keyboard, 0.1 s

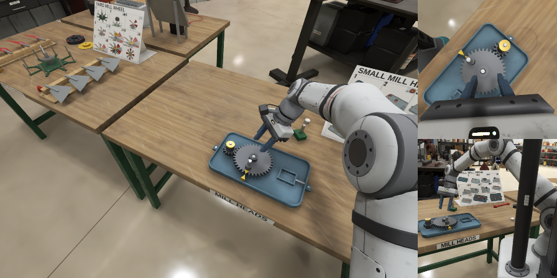R 185 557 470, -37 93 -3, -27 -8 96, 45. Base. Head 65 49. Camera 669, 0 75 66, 100 0 0

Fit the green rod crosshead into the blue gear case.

> d3 f3 e4 j1
